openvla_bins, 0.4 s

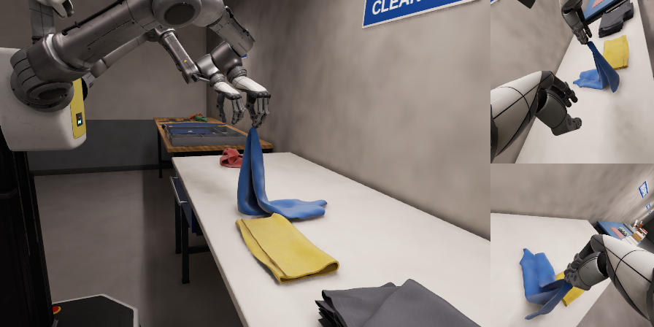R 42 -131 947, 4 96 27, 81 13 -57, 0, tips 17 41 134, 23 49 134, 5 54 136, -11 52 132. L -62 -172 1163, 2 96 27, -85 -13 51, 33, tips 14 -25 134, 25 -76 136, 6 -74 135, -11 -74 131. Base. Camera 1227, 3 -97 -24

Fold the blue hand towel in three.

138 149 139 126 127 132 0 128 128 128 128 128 128 128 128 128 128 128 128 117 166 123 125 111 130 80 128 127 129 128 129 127 128 128 128 128 128 128 128 128 128
